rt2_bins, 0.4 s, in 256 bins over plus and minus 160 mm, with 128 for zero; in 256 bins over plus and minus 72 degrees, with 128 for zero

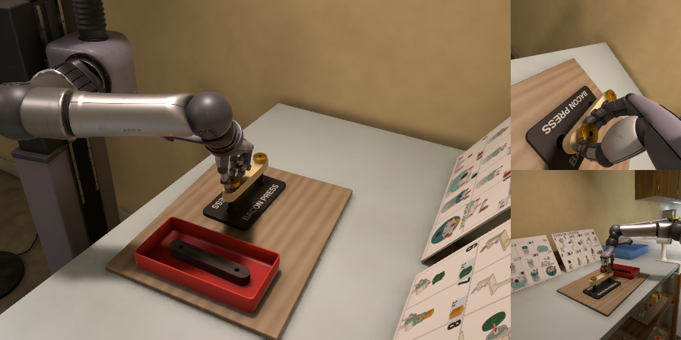R 472 -257 95, -1 -1 -100, 18 98 -1, 22, tips 11 22 104, 20 56 105, 6 58 105, -8 36 47. Base. Camera 682 -907 559, -20 81 -54, 97 26 3

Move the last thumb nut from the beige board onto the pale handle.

0 128 129 128 128 127 46 232 128 127 128 128 128 128 128 128 128 128 128 128 128 128 128
